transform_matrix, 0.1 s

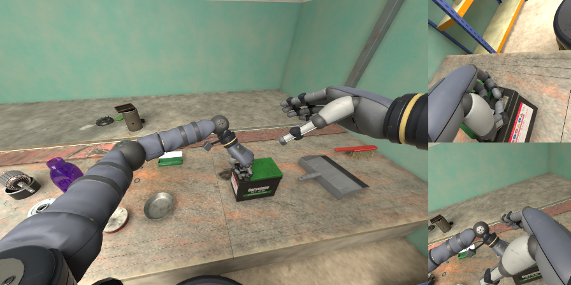R 423 -24 800, 9 82 -57, 99 -2 13, 96, tips 15 -12 123, 21 106 124, 4 106 125, -13 107 122, -28 104 102. L 536 52 476, -2 -7 -100, 28 96 -8, 0, tips 18 -37 105, 18 -57 108, 7 -44 63, -10 -41 57, -22 -42 51. Camera 132 28 940, 75 26 -61, 32 -95 0
right matrix: -0.095 0.991 0.090 0.423 0.572 -0.020 0.820 -0.024 0.814 0.129 -0.566 0.800; gripper: 0.096; thumb: 0.015 -0.012 0.123; index: 0.021 0.106 0.124; middle: 0.004 0.106 0.125; ring: -0.013 0.107 0.122; little: -0.028 0.104 0.102
left matrix: -0.959 0.282 -0.022 0.536 0.283 0.956 -0.074 0.052 0.001 -0.077 -0.997 0.476; gripper: 0.000; thumb: 0.018 -0.037 0.105; index: 0.018 -0.057 0.108; middle: 0.007 -0.044 0.063; ring: -0.010 -0.041 0.057; little: -0.022 -0.042 0.051

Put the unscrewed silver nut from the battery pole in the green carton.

right matrix: -0.094 0.992 0.090 0.423 0.573 -0.020 0.819 -0.024 0.814 0.129 -0.566 0.799
left matrix: -1.000 -0.031 0.001 0.537 -0.031 0.996 -0.087 0.054 0.001 -0.087 -0.996 0.475; thumb: 0.018 -0.042 0.103; index: 0.020 -0.050 0.105; middle: 0.007 -0.045 0.063; ring: -0.011 -0.042 0.057; little: -0.021 -0.042 0.051
